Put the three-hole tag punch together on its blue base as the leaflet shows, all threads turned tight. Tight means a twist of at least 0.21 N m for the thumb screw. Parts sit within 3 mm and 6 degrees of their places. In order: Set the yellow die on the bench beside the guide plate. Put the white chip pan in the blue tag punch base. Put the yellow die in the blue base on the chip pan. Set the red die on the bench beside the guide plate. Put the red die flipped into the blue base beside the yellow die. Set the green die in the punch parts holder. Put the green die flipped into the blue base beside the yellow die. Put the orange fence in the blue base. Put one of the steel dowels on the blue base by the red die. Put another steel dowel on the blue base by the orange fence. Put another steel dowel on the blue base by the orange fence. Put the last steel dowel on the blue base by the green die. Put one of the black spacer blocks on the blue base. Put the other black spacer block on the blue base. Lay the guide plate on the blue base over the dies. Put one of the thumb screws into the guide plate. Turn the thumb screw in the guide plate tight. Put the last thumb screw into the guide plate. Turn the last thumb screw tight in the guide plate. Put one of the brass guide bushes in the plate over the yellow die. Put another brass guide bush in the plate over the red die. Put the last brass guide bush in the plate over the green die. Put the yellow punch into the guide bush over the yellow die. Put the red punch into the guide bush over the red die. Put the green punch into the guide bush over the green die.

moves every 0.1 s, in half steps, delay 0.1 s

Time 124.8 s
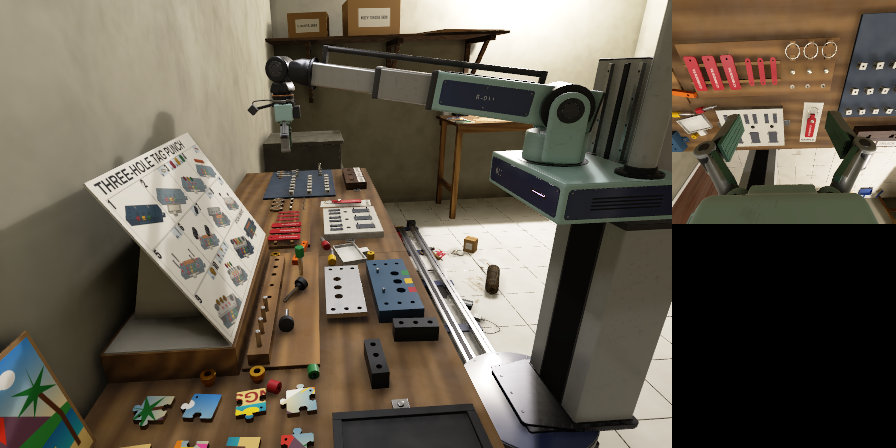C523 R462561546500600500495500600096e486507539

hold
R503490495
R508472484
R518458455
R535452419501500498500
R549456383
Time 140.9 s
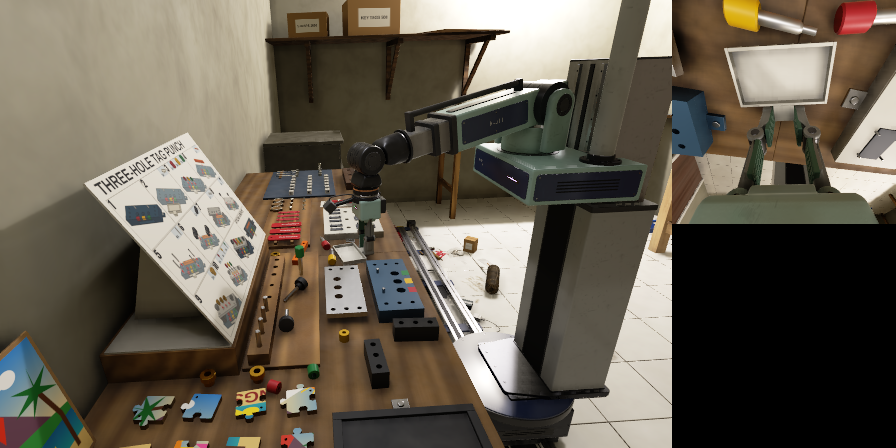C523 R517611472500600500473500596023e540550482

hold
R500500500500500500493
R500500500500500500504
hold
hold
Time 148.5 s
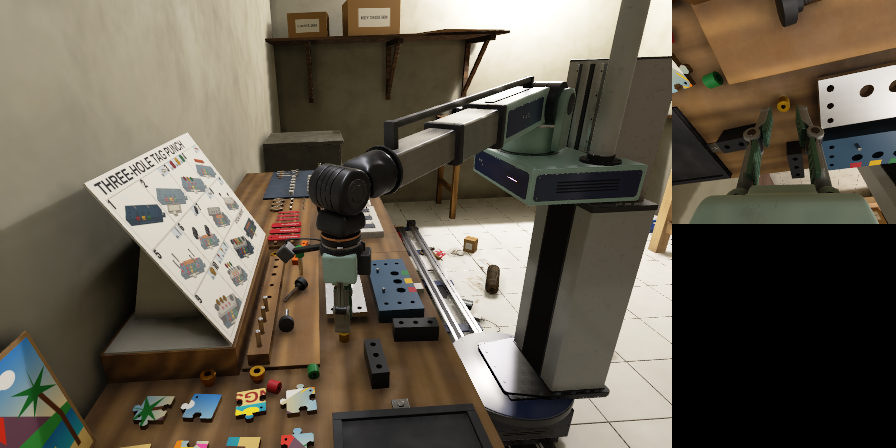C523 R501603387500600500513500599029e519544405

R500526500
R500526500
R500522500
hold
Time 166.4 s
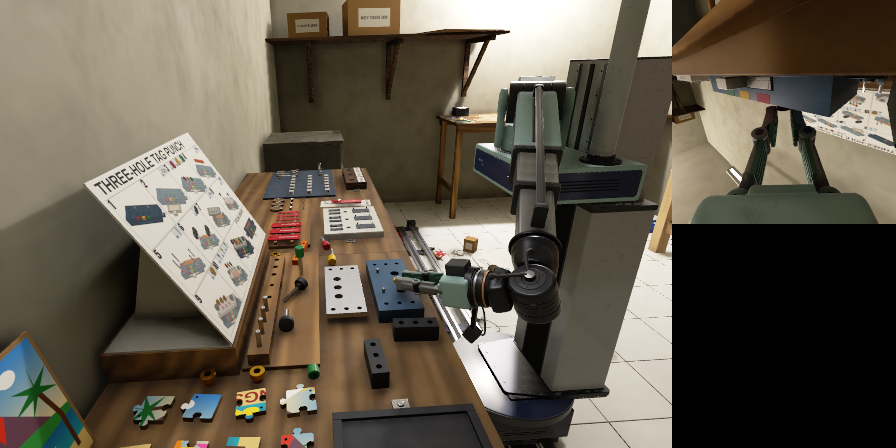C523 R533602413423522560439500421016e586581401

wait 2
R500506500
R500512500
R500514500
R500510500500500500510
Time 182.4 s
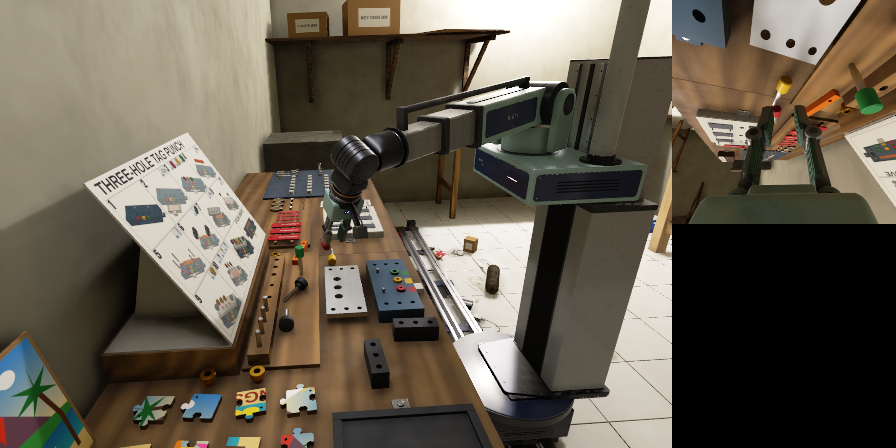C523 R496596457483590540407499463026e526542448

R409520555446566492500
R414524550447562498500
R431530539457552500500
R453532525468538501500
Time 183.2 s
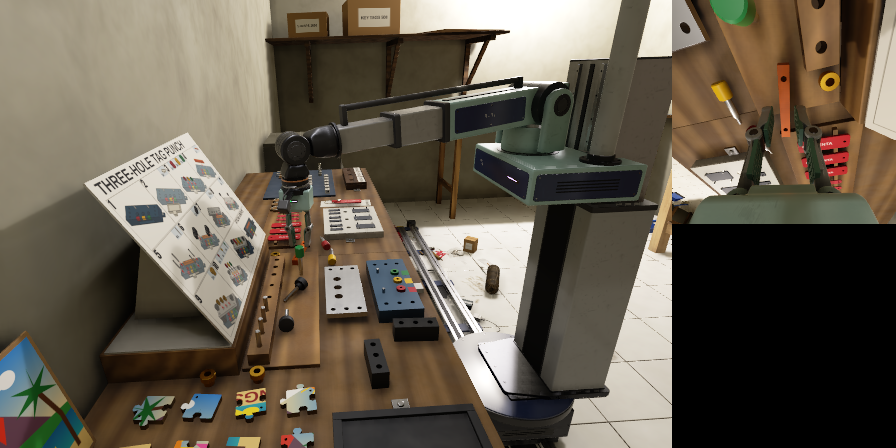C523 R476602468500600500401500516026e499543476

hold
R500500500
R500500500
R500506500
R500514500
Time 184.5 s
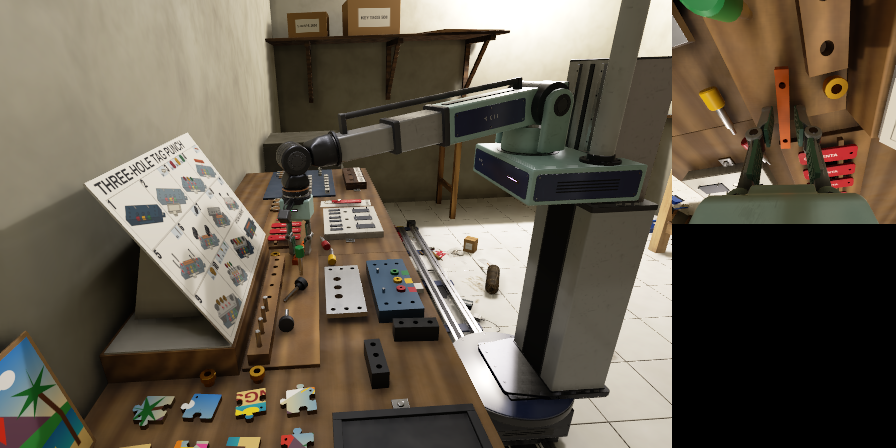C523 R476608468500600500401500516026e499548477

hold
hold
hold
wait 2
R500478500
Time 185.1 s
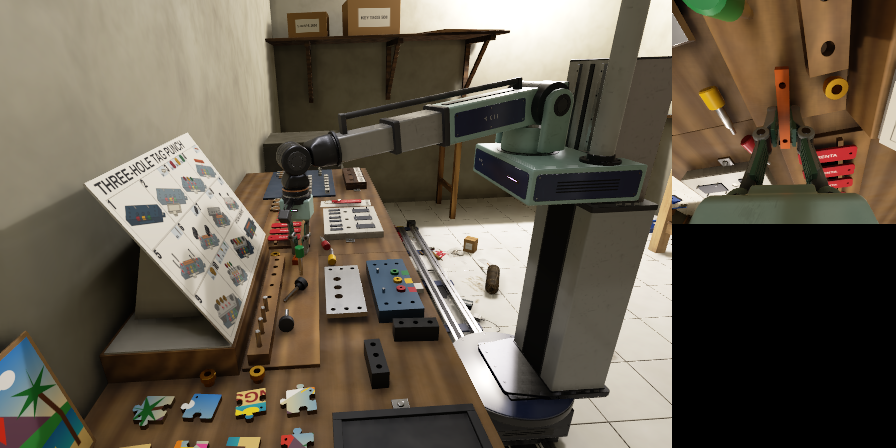C523 R476608468500600500401500516013e499548477

R501454498
R505420496
R514398487
R536386465500496500500
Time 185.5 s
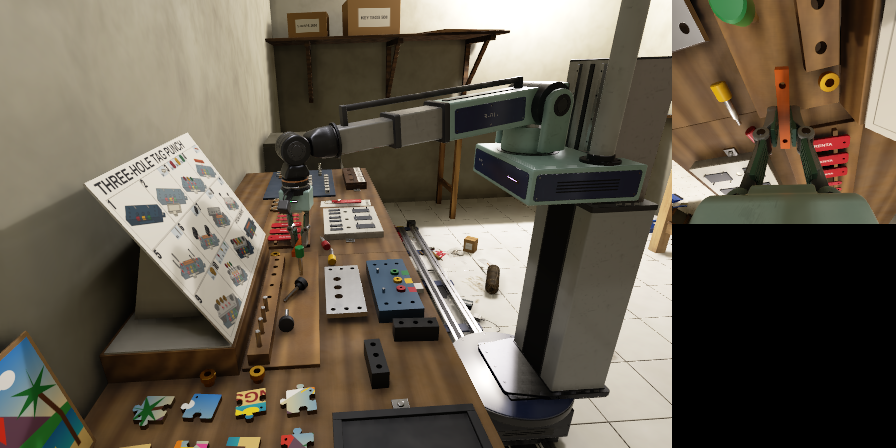C523 R476601468500600500401500516013e499544476

R563388438500492500500
R589412411500488500500
R607440393500486500500
R616472384500484500500
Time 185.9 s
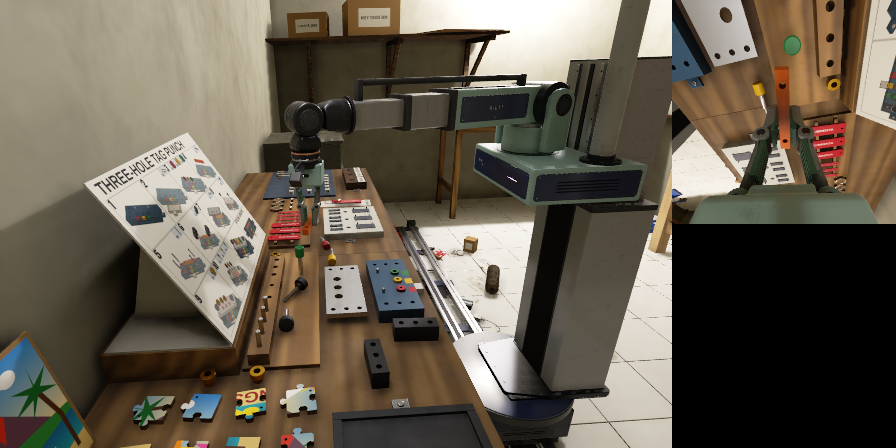C523 R486584458500600500401500511013e507529470

R622496380500482500500
R623518379498482499500
R620536380498482499500
R614556388498486499500
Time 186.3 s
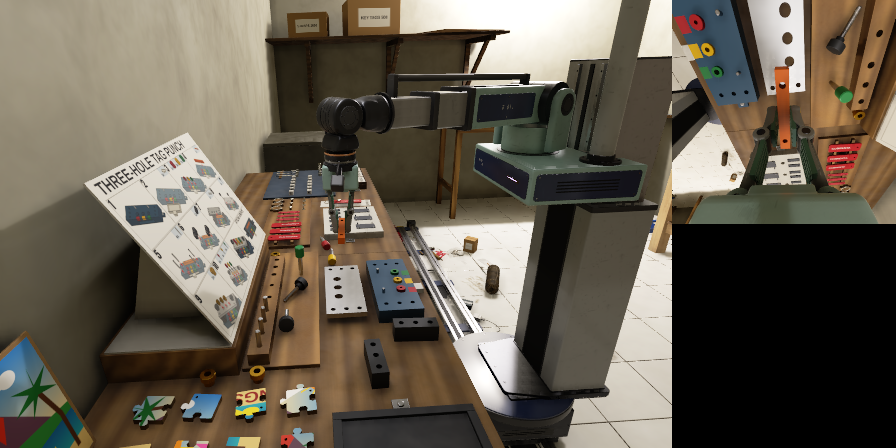C523 R504583440499600500400499502013e524527455

R601572399498488499500
R573578427
R545572456
R521550481
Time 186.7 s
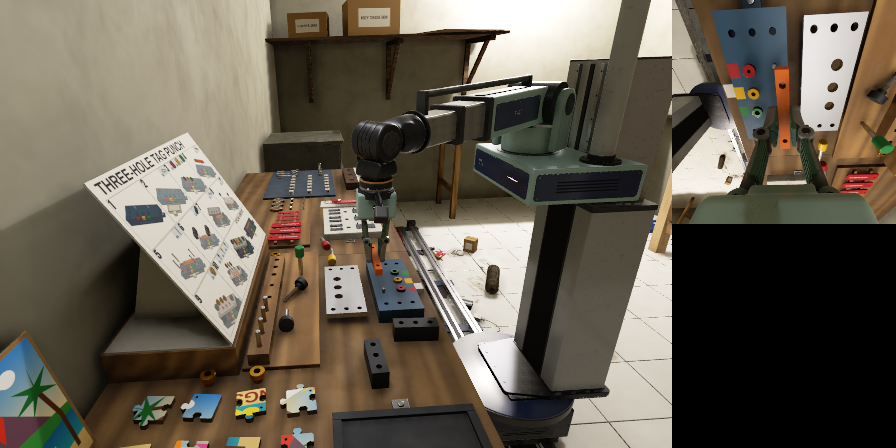C523 R519594425499600500400499496013e538535442

hold
R503510499
hold
hold
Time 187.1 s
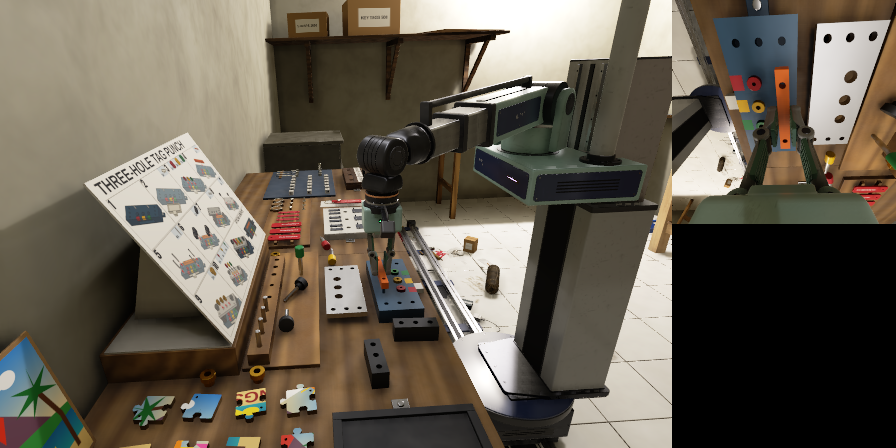C523 R521599423500600500400500496013e540540440

hold
R500504500
R500508500
R500510500
R500510500
R500508500
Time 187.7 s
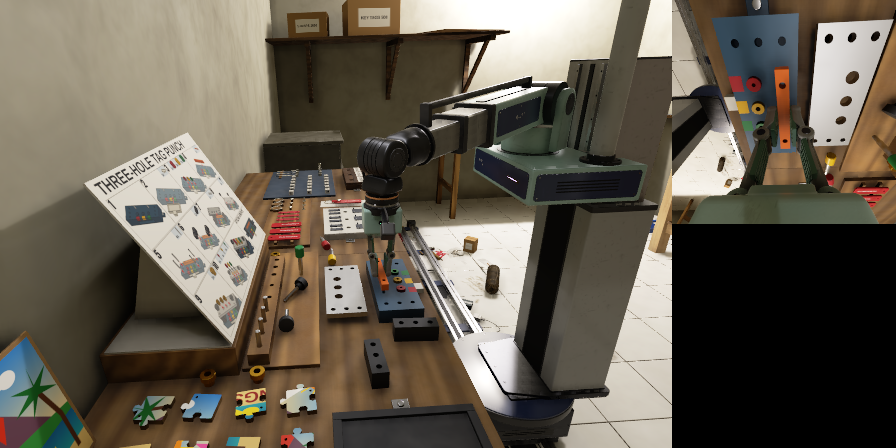C523 R521600423500600500400500496013e540541440

R500508500
hold
hold
hold
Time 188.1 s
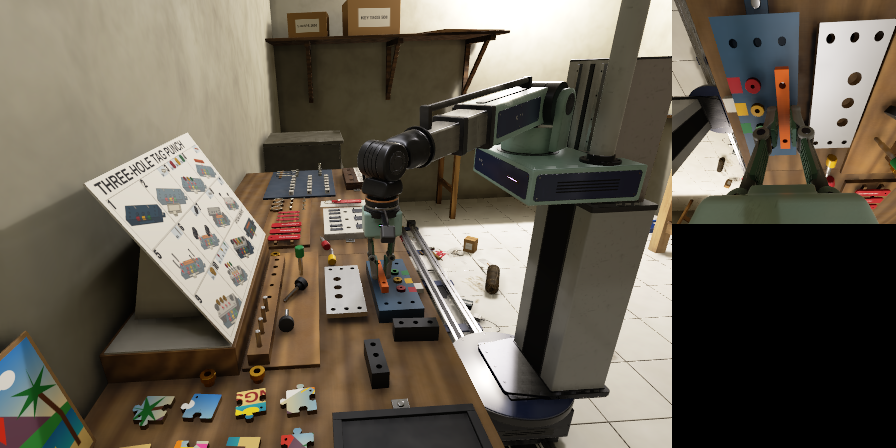C523 R521601423500600500400500496013e540542440

hold
R500506500
R500512500
R500514500
R500510500500500500510
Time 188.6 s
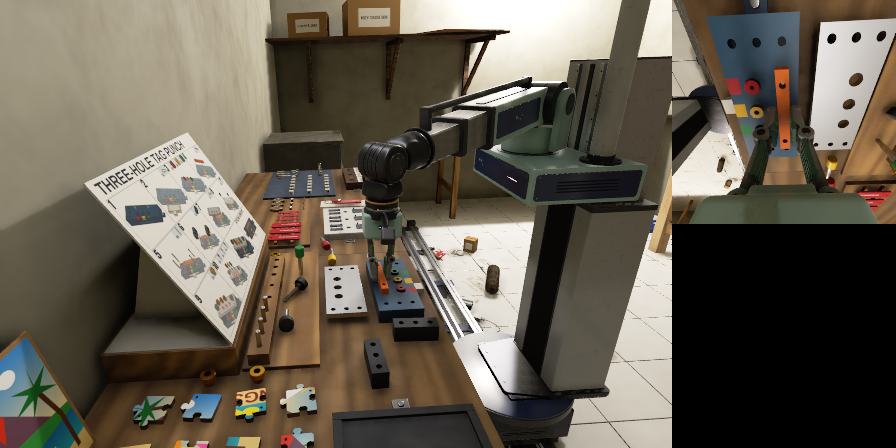C523 R521602423500600500400500496013e540543440

R500506500500500500509
hold
hold
hold
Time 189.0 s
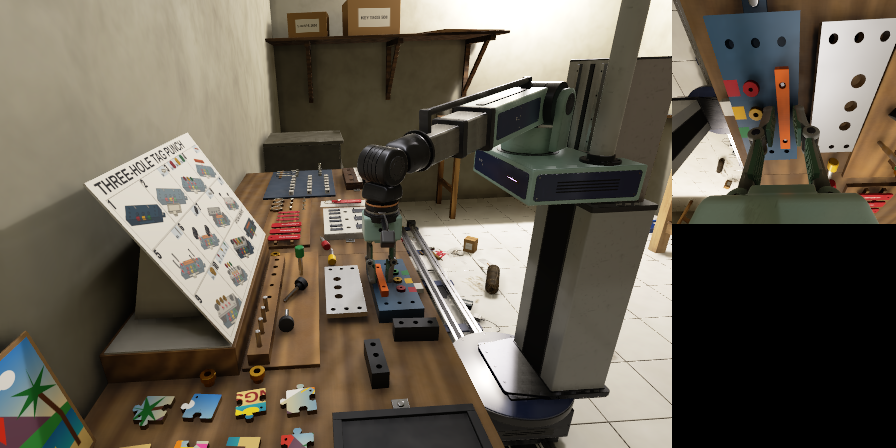C523 R521603423500600500400500496022e540544440

hold
R498480499
R492460494500502500493
R464440475500508500500
R431436451500514500500
R398444427500518500500
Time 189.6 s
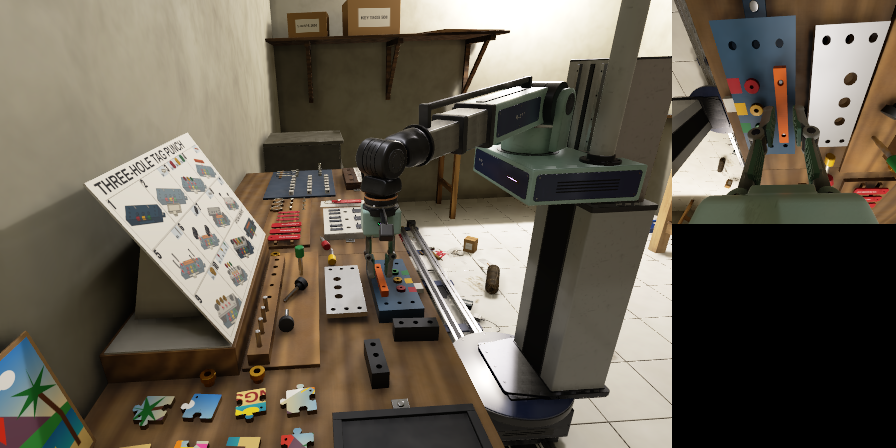C523 R520599422500600500400500497022e539540439

R377458412500522500500
R366474407500524500500
R361484402500524500500
R360494401500524500500
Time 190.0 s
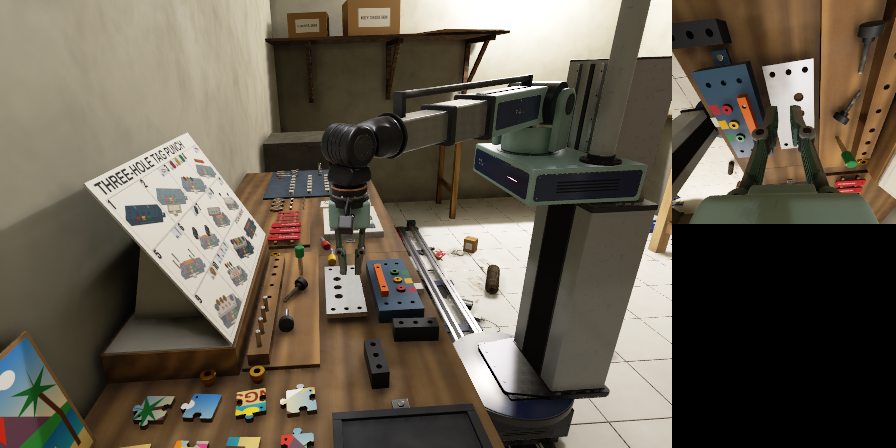C523 R503591410500600500400500508015e522534427

R361500399500524500500
R361508402500524500500
R369514408500522500500
R396522427500518500500
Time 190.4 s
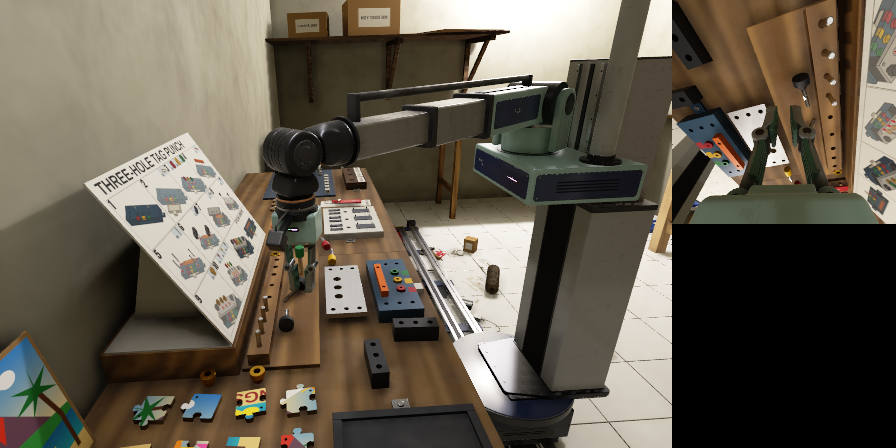C523 R481591394500600500402500521015e500533410

R427528449500514500500
R460524473
R481514488
hold
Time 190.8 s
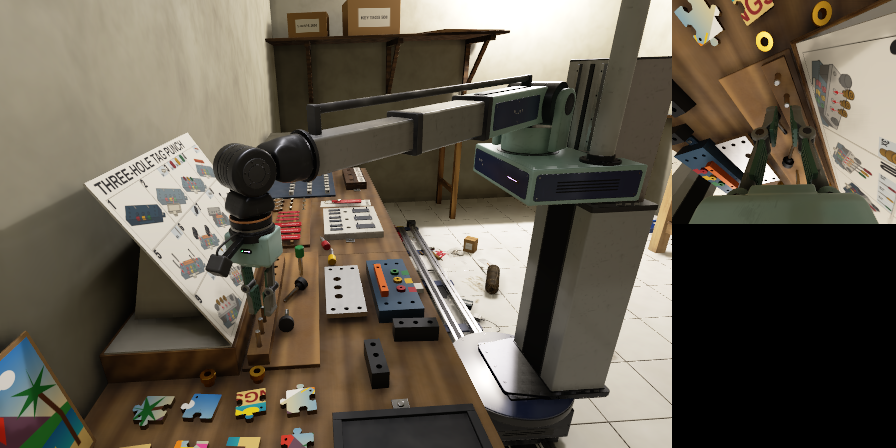C523 R467594385501600500404500529015e486537400

hold
hold
R500508500500500500505
R500514500
R500522500
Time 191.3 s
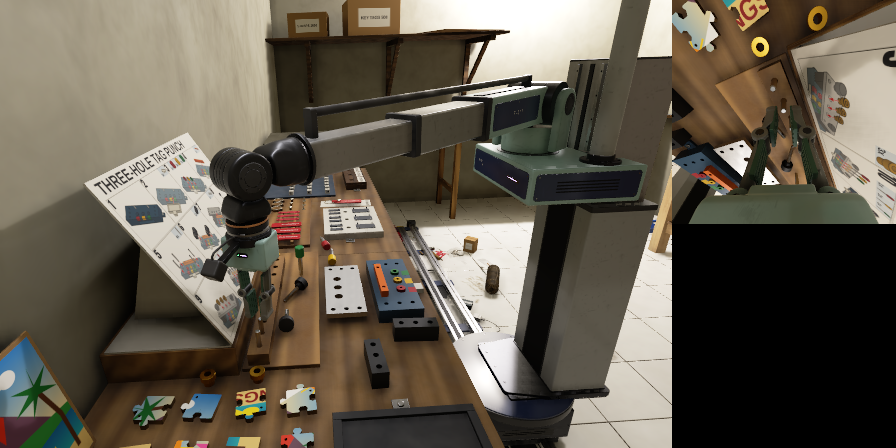C523 R466595384500600500405500530016e485537400

R500526500
R500526500
R500522500
hold
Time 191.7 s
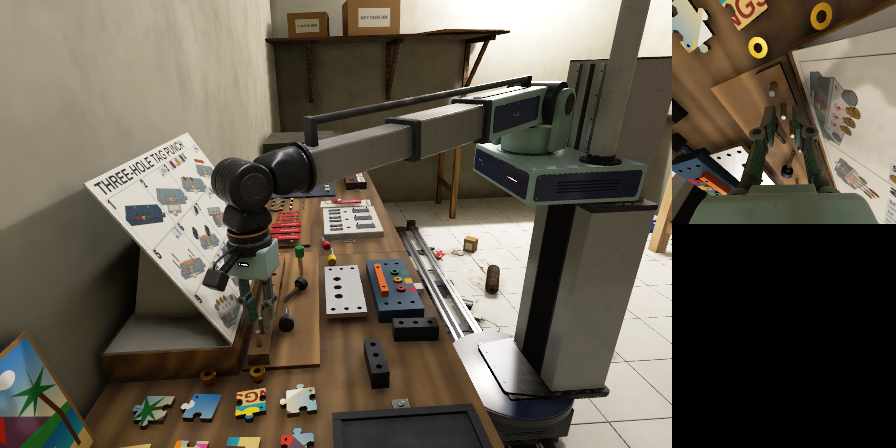C523 R466599384500600500405500530020e485541400

hold
hold
R500500500500500500480
hold
hold
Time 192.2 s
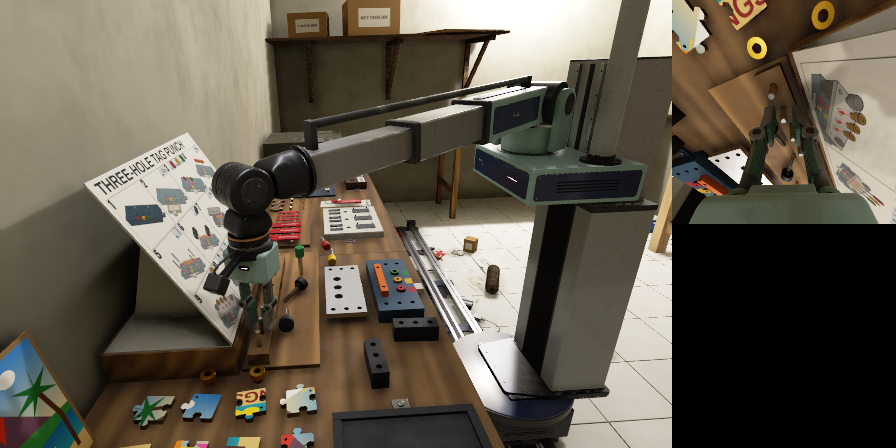C523 R466601384500600500405500530020e485542400

hold
hold
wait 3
R500484500
R503464499
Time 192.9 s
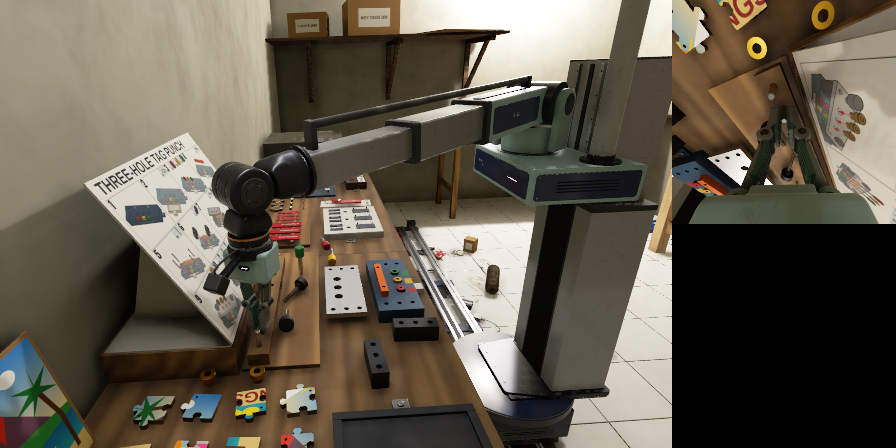C523 R466600384500600500405500530007e485542400

R504440500
R514424503
R543414513500504500500
R576414523500510500500
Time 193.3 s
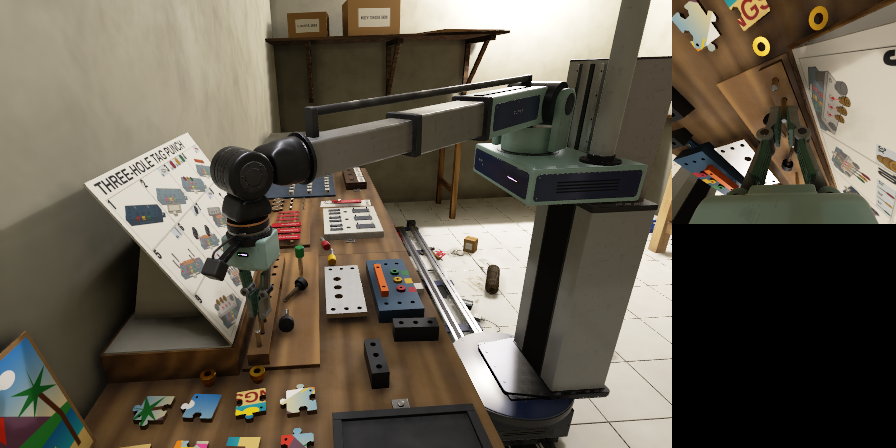C523 R467593384500600500405500530007e486536400

R611428532500516500500
R633448539500520500500
R644470543500522500500
R650488545500524500500
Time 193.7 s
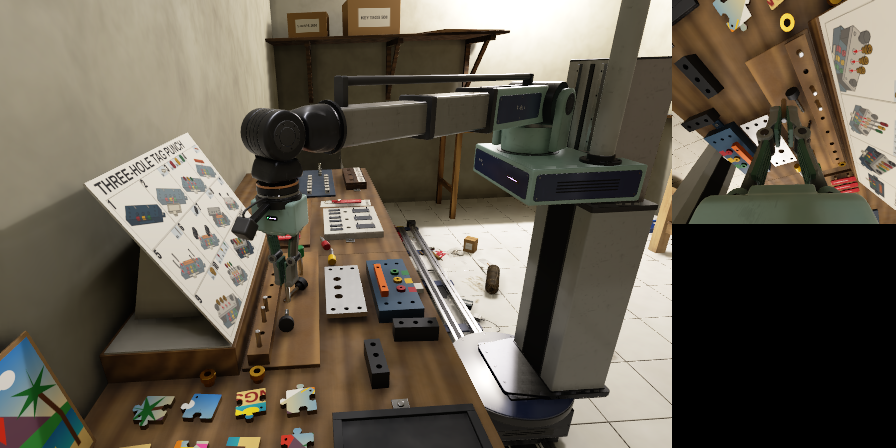C523 R481581388500600500407500536007e500525405

R651502544500526500500
R651512544500526500500
R651522544501526498500
R648530544501524498500
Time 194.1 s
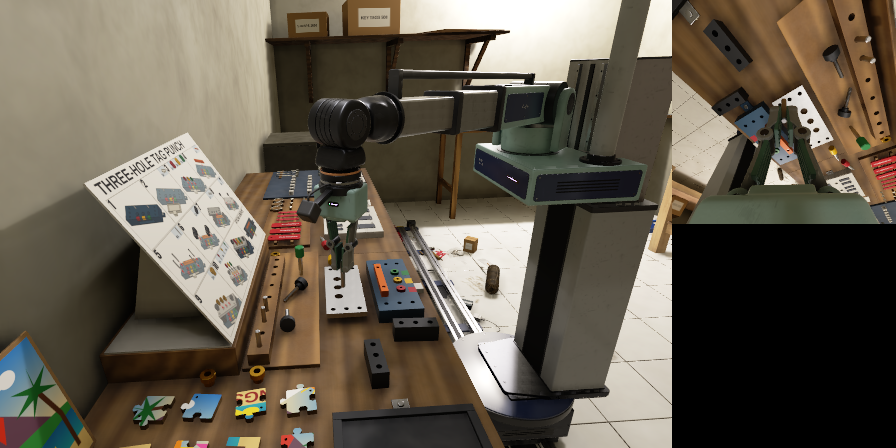C523 R505580395499600500413500549007e523524413

R641544541501522498500
R627554538500516500500
R594560528500510500500
R556556518
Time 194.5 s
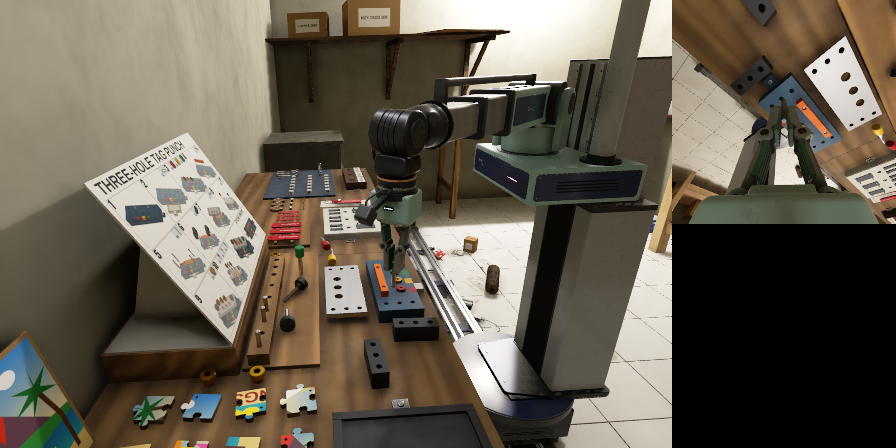C523 R527586402500600500419500559007e544530420

R527540509
R510522503
hold
hold
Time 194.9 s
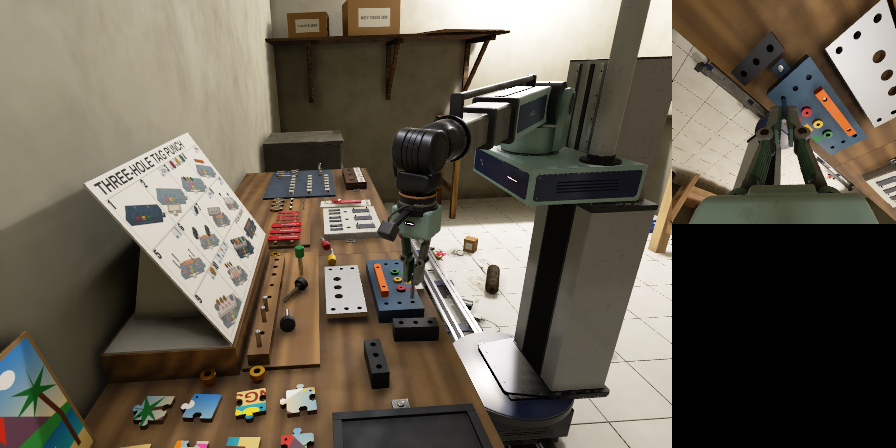C523 R534593404500600500420500561007e551536423

hold
hold
R500504500
R500508500501500498500
R500512500
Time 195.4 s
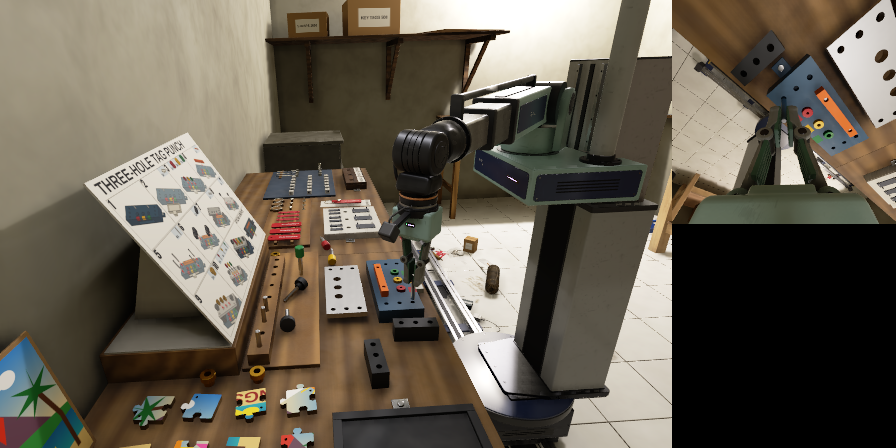C523 R534594404500600500420500560007e551536423

R500510500
R500512500
R500512500
hold
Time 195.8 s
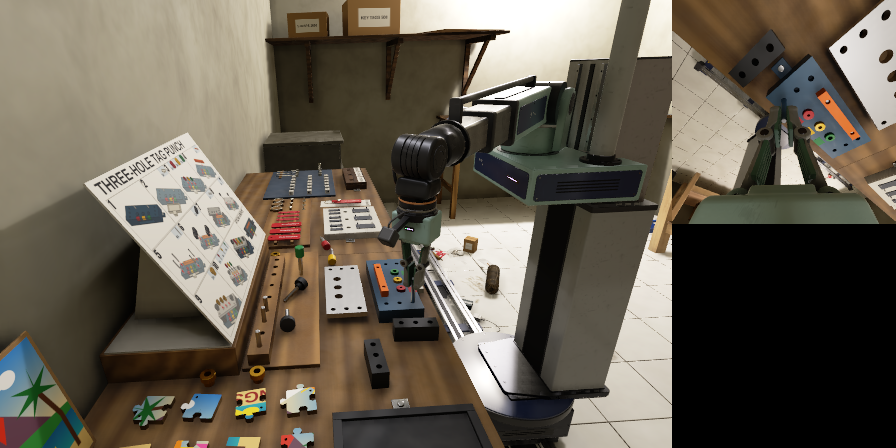C523 R534596404501600501420500560007e550537423

hold
hold
R500510500
R500514500
R500518500
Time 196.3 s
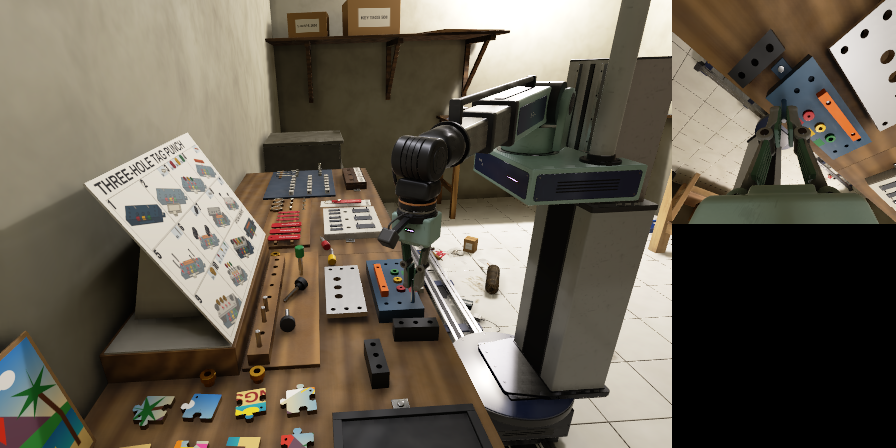C523 R534596405500600501420500560007e550538423

R500522500
R500524500
R500526500
R500524500
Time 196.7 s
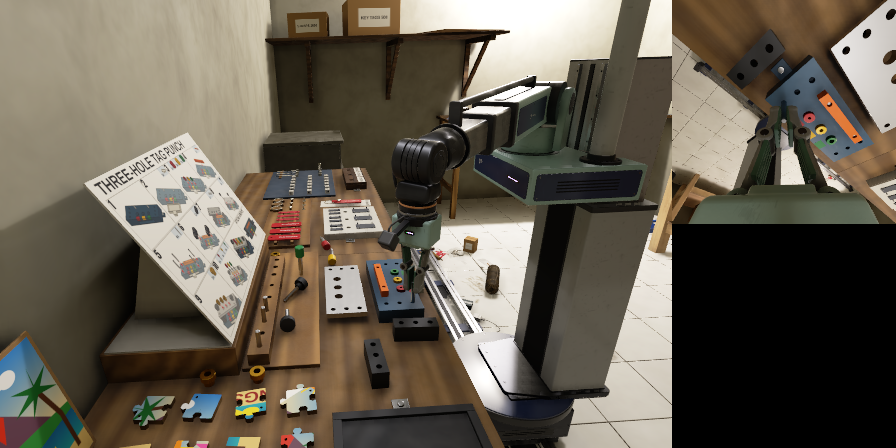C523 R534598405500600500420500560007e550539423

hold
hold
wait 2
R500506500
R500500500500500500510
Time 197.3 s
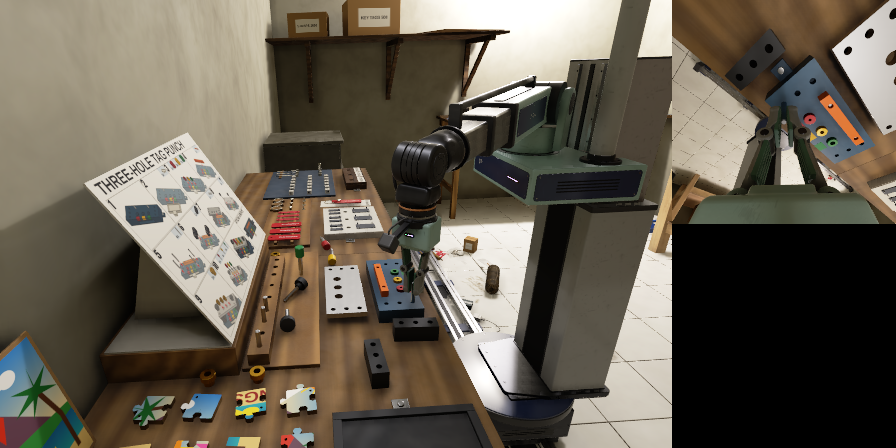C523 R534599405500600500420500560007e550540423

R500498500
hold
hold
R500498500
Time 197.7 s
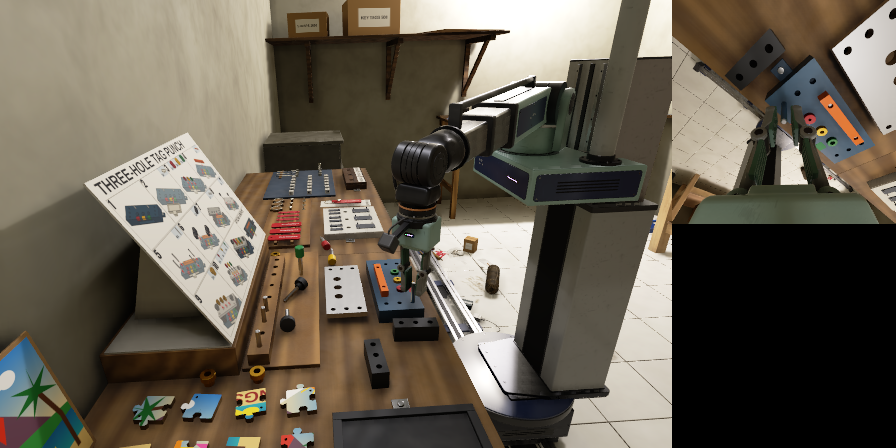C523 R534598405500600500420500560017e550540423

hold
hold
R500478500
R498456499
R489432495500502500500
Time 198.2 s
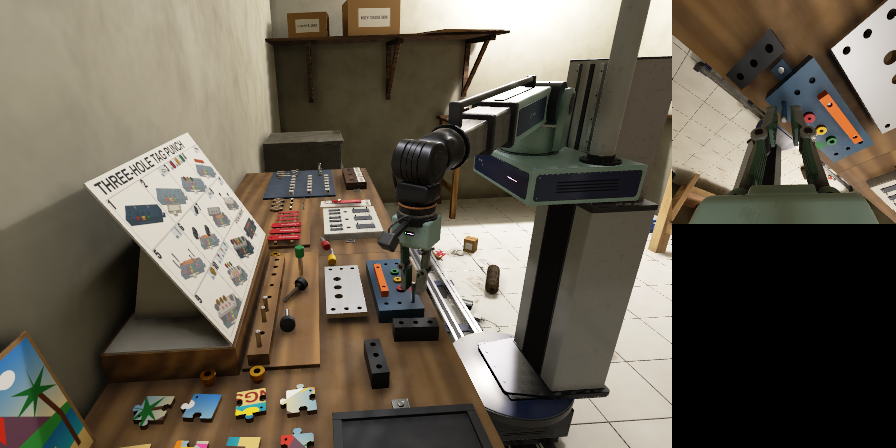C523 R534597404500600500420500560017e550539423

R472422488500502500503
R431434472500506500500
R389454454500508500500
R356476440500510500500
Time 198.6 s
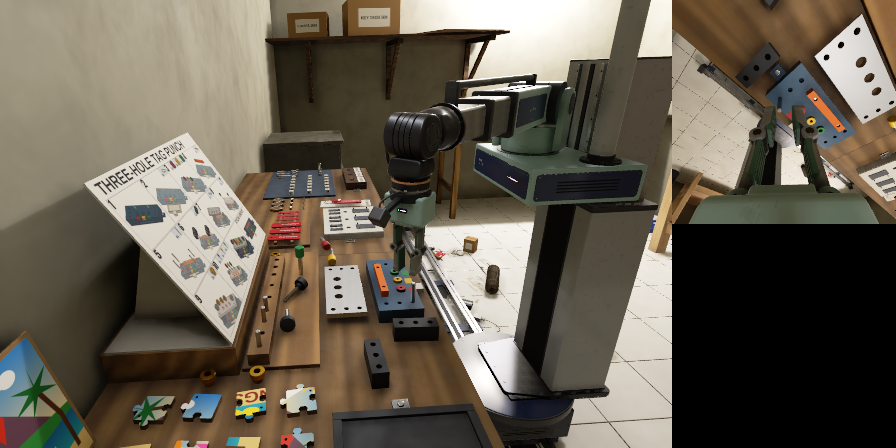C523 R529586402500600500421500562020e547530422

R339488433500510500500
R335496431500512500500
R335502431500512500500
R335508431499512502500
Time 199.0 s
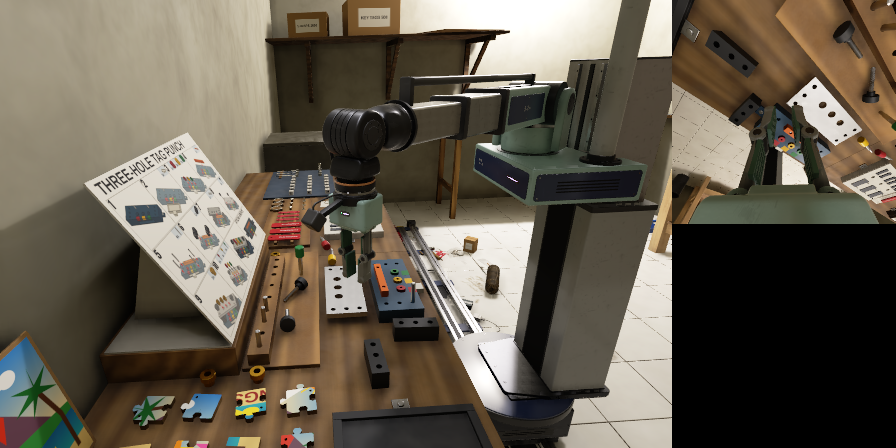C523 R504584392501600500425500566020e525527411

R335516431499512502500
R341530434499512502500
R353542440499510502500
R389554454499508502500
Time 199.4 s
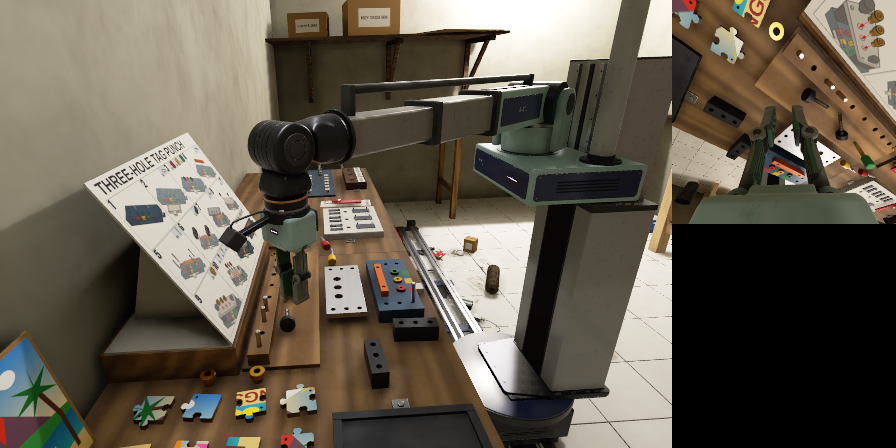C523 R479587381500600500430500571020e500529399

R428556470499506502500
R465544484
hold
R496510500
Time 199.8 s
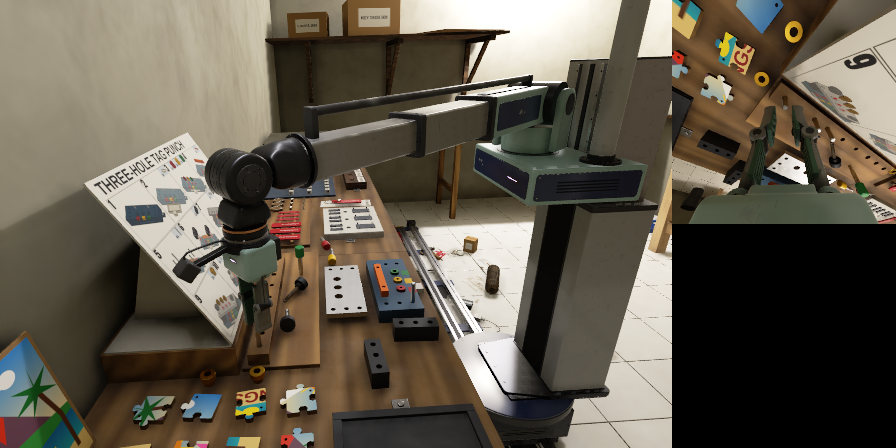C523 R467594376500600500432500573020e486536392

hold
hold
hold
R500506500
R500514500
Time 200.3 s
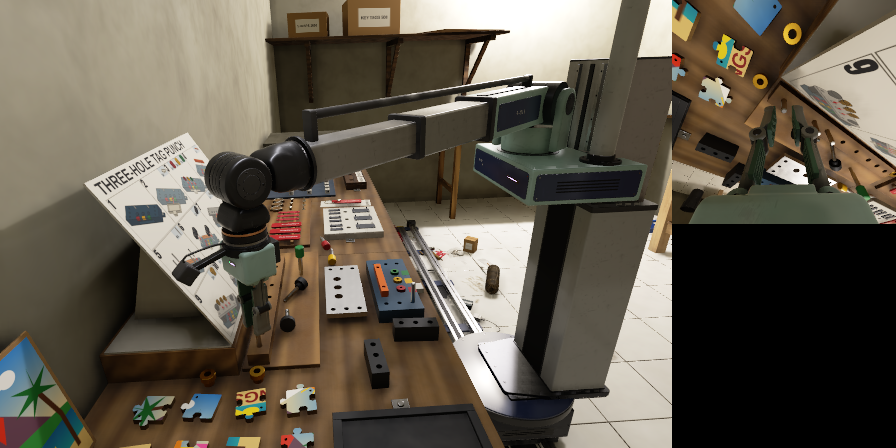C523 R467595376500600500432500573020e486537392

R500522500
R500528500
R500526500
R500520500
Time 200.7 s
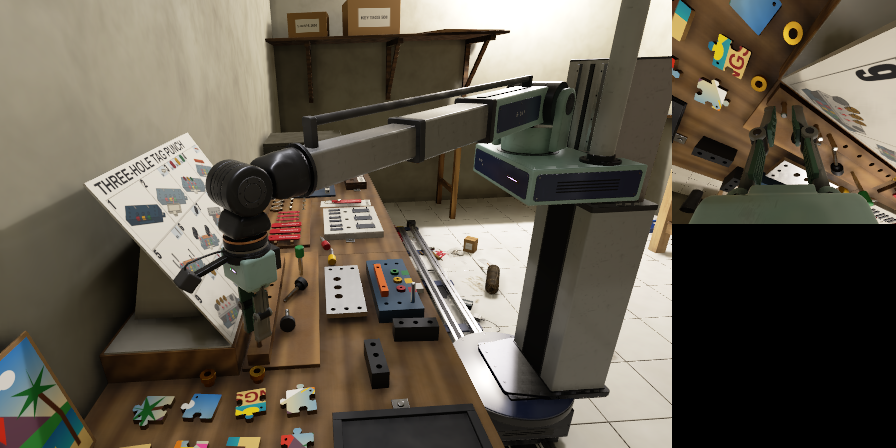C523 R467599376500600500432500573020e486540392

R500512500
hold
hold
R500500500500500500480
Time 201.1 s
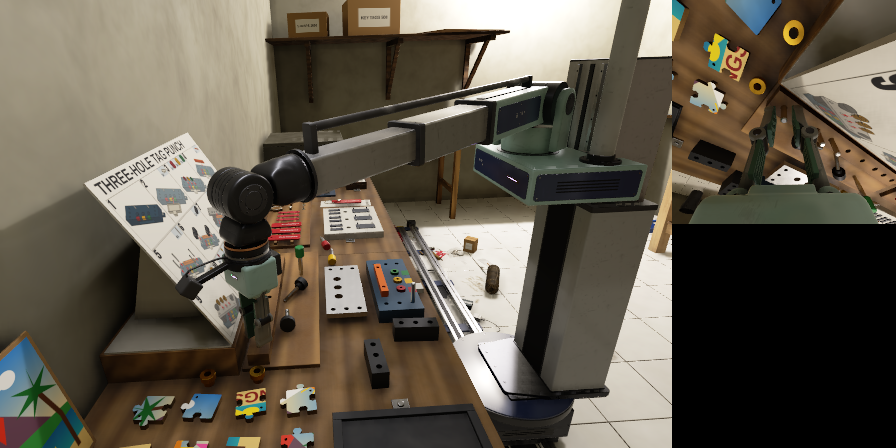C523 R467601376500600500432500573020e486542392

hold
hold
hold
hold
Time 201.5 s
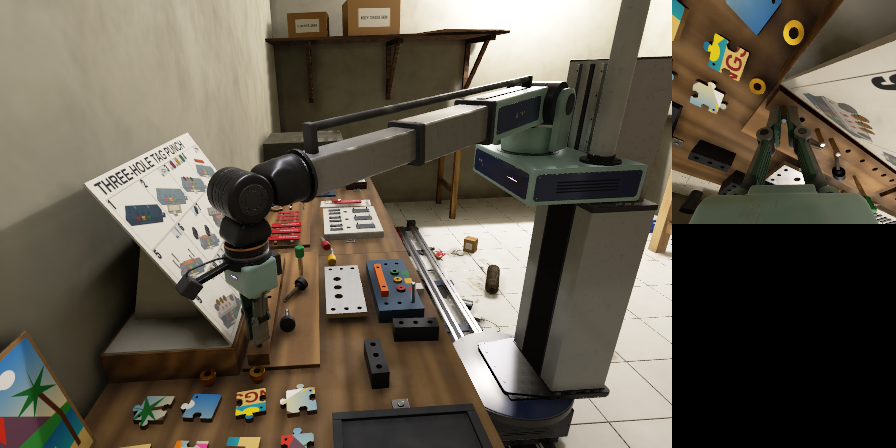C523 R467600376500600500432500573007e486542392

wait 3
R500484500
R500466500
R504442502
R514428507
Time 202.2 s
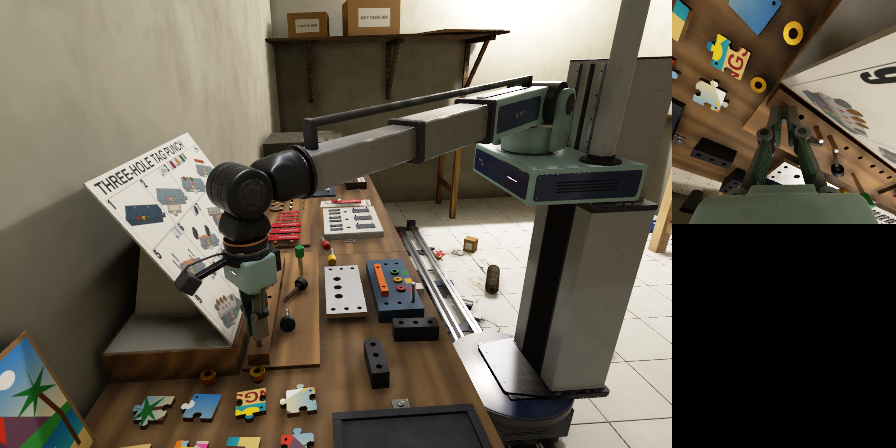C523 R467598376500600500432500573007e486541392

R546424524
R581428539
R613444556
R631464565
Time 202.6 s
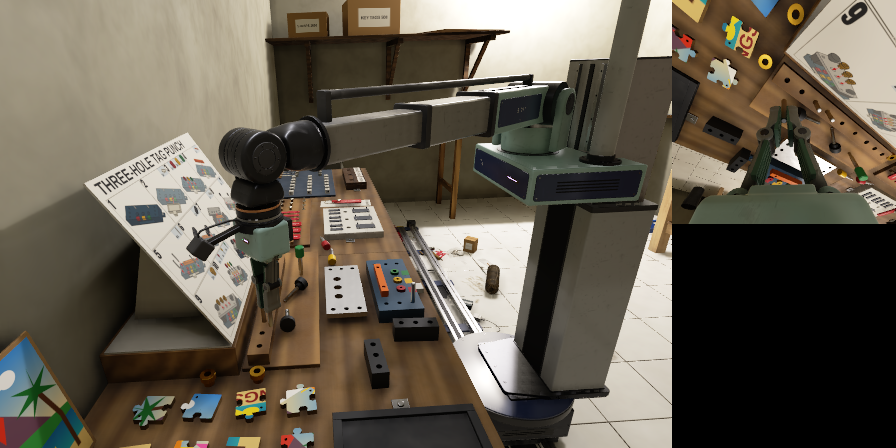C523 R474586380500600500432500573007e491531395

R640484569
R643498571
R642510573
R641520572
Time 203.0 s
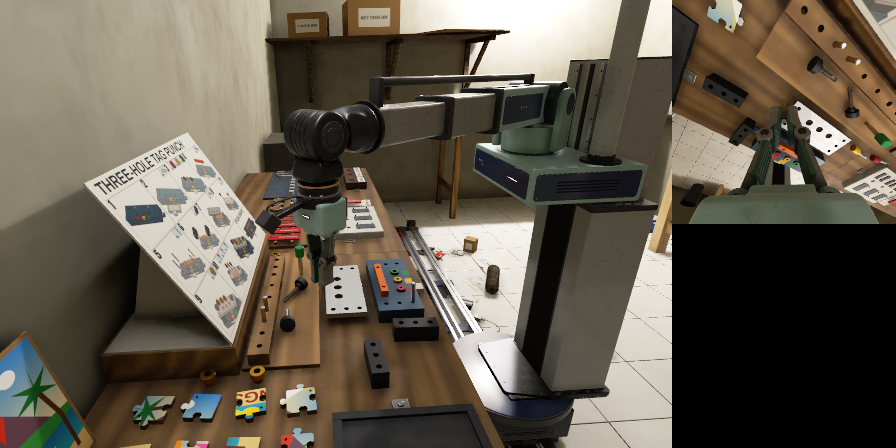C523 R496583390499600500432500573007e512527406

R636532568
R624542561
R593548547
R559548530
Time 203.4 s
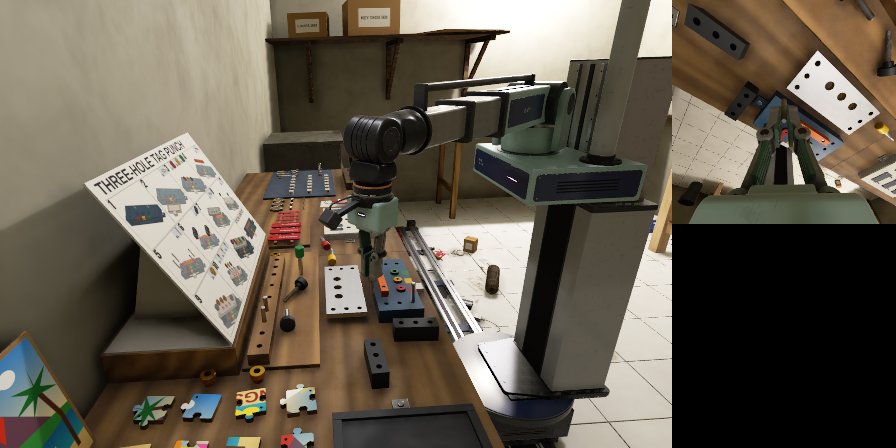C523 R517588401499600500432500573007e532530418

R528536515
hold
hold
hold
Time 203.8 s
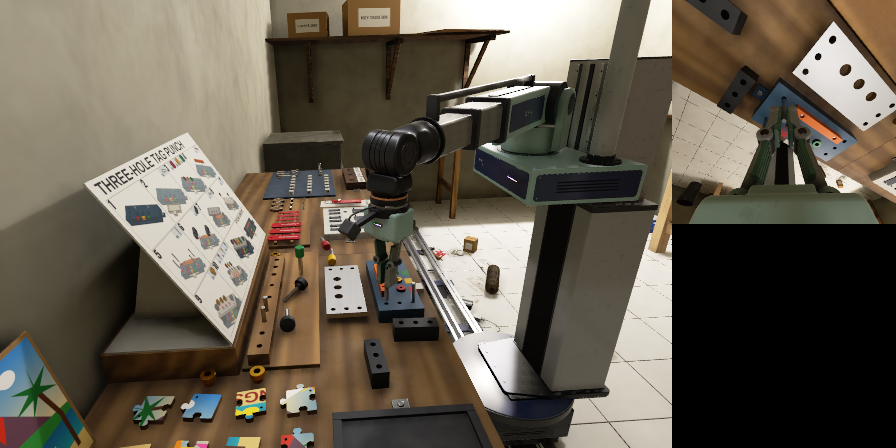C523 R522594404500600500432500573007e539536422

hold
R500504500
R500508500
R500510500
R500510500
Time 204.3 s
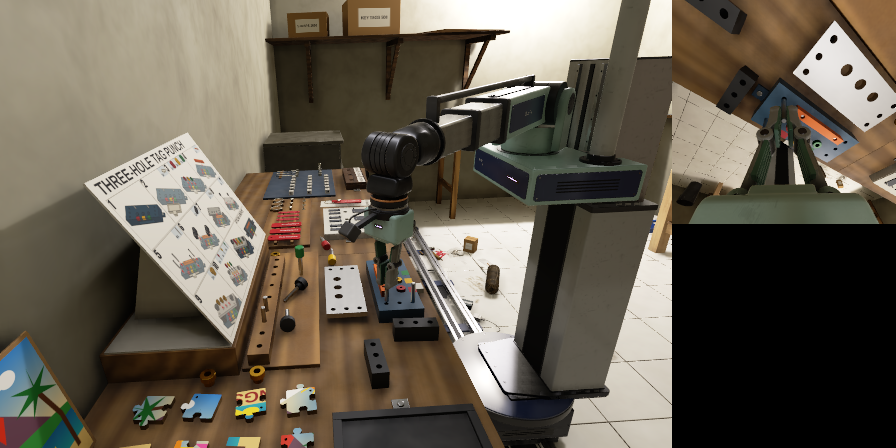C523 R522594404500600500432500573007e539536422

R500512500
R500512500
R500510500
hold
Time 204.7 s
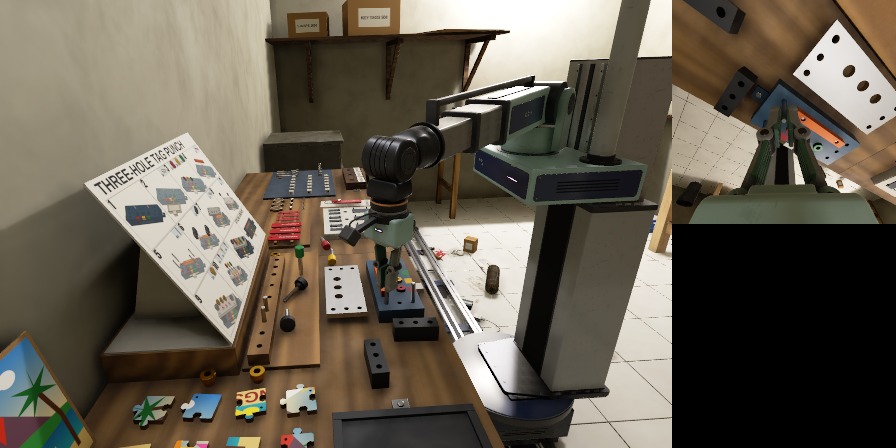C523 R522596404500600500432500573007e539538422

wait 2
R500510500
R500514500
R500520500
R500522500
